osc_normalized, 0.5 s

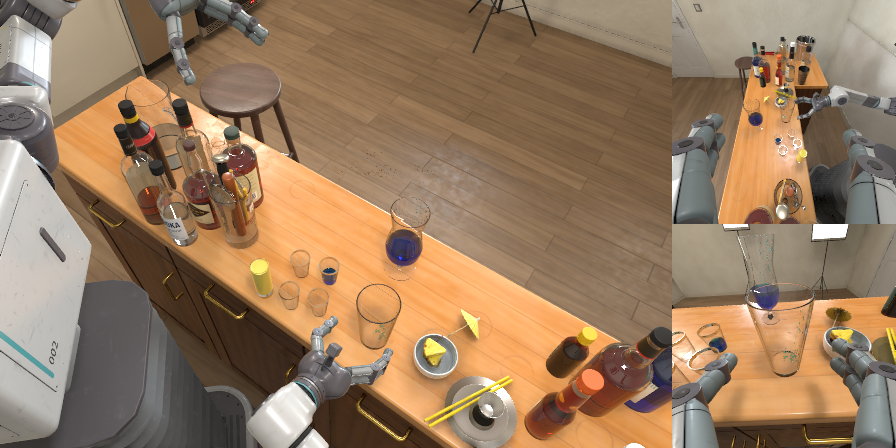R 542 -39 103, 65 65 -40, 71 -71 0, 104, tips 0 -61 145, 12 60 147, -12 60 147. L 371 299 509, 54 -63 -57, -76 -65 0, 126, tips 0 75 145, 12 -74 147, -12 -74 147. Camera 447 -412 970, 9 60 -80, 99 -15 0

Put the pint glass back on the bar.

[-0.224, -0.225, 0.367, 0.000, 0.000, 0.000, -0.66, 0.000, 0.000, 0.000, 0.000, 0.000, 0.000, 0.000, 0.000, 0.000, 0.000, 0.000, 0.000, 0.000, 0.000, 0.000, -1.00, 0.000, 0.000, 0.000, 0.000, 0.000, 0.000, 0.000, 0.000, 0.000]
